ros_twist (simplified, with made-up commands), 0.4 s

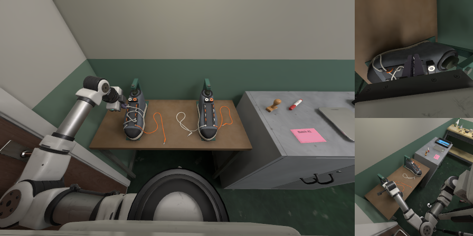R 713 304 135, 43 -2 -90, 90 1 43, 5. Base. Camera 246 1 603, 63 1 -77, 1 -100 0

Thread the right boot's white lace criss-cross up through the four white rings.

twist: {linear: {x: 0.000, y: 0.135, z: 0.066}, angular: {x: 0.29, y: 0.19, z: -0.65}}
gripper: {position: 0.000}
cmd_vel: {linear: {x: 0.000, y: 0.000}, angular: {z: 0.000}}
